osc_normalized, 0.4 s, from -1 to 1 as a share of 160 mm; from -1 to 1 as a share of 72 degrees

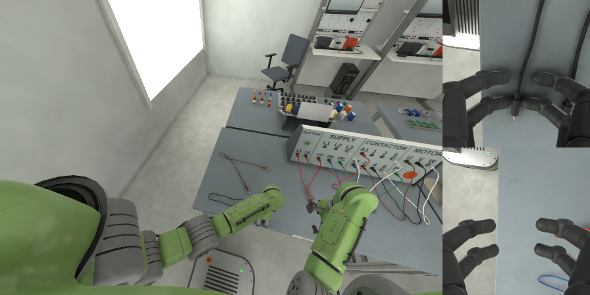R 371 -336 972, 0 0 -100, 99 13 0, 46, tips 19 -31 131, 18 31 131, -18 31 131, -18 -31 131. L 369 -121 848, 0 0 -100, 99 11 0, 23, tips 18 25 131, 18 -15 131, -18 -15 131, -18 15 131. Base. Head 14 50. Camera 106 18 1669, 62 16 -77, 25 -97 0

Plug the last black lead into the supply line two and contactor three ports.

[0.000, 0.000, 0.000, 0.000, 0.000, 0.000, 0.27, 0.000, 0.000, 0.000, 0.000, 0.000, 0.000, 0.000, 0.000, 0.000, 0.000, 0.000, 0.000, 0.000, 0.000, 0.000, 0.000, 0.000, 0.000, 0.82, 0.000, -0.017, -0.005, 0.000, 0.005, -0.013, 0.000, 0.006, -0.011, 0.000, 0.001, -0.012, 0.000, 0.000, 0.000, 0.000, 0.000]
